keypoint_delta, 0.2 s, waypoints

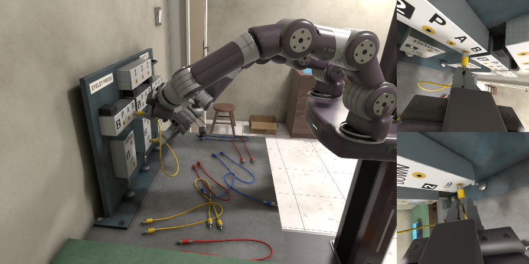R -135 455 894, -70 59 -40, 11 64 76, 19. L -151 300 777, -56 59 58, 11 -64 76, 5. Base. Camera 592, 0 42 91, 100 0 0

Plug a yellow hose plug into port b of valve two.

R501499500500501500500501500 L491499502499504497500498504 B500500500
